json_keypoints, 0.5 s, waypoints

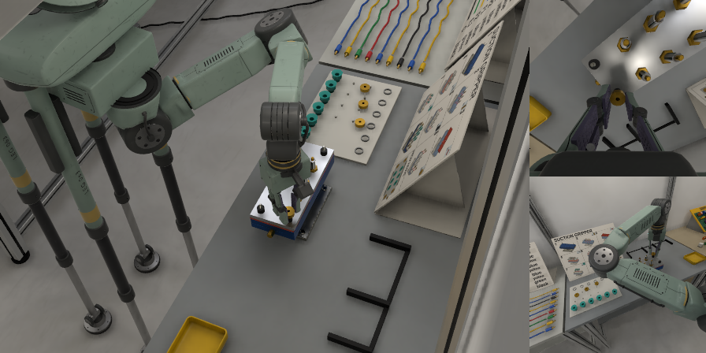R 613 -25 971, 0 0 -100, 48 87 0, 23. Base. Camera 1073 -720 2029, -39 53 -75, 85 52 -8
{"arm": {"points": [613.0, -24.5, 1090.8, 602.5, -43.5, 970.8, 623.5, -5.7, 970.8]}, "base": [0.0, 0.0, 0.000]}

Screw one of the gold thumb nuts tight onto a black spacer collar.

{"arm": {"points": [613.4, -24.7, 1089.7, 598.1, -26.0, 969.8, 627.6, -25.1, 969.6]}, "base": [-0.1, 0.2, 0.000]}
